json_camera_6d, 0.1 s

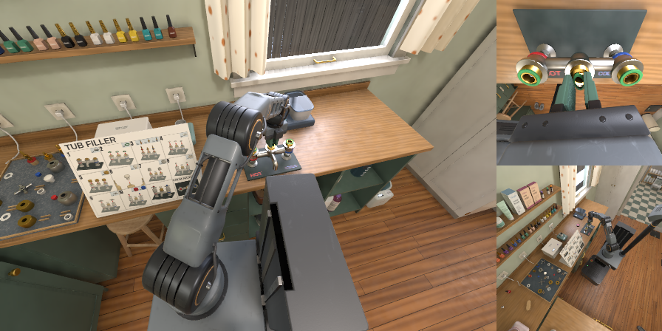R 100 -101 846, 0 62 78, 90 -34 27, 17. Base. Head -95 52. Camera 739, 0 -62 -79
{"arm": {"position": [0.100, -0.101, 0.846], "rotation": [-0.431, -0.709, 0.559, 0.902, -0.337, 0.268], "gripper": 0.017}, "base": [0.000, 0.000, 0.000], "head": [-1.657, 0.906]}

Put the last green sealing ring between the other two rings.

{"arm": {"position": [0.101, -0.097, 0.853], "rotation": [-0.431, -0.708, 0.559, 0.902, -0.337, 0.268], "gripper": 0.015}, "base": [0.000, 0.000, 0.000], "head": [-1.654, 0.907]}
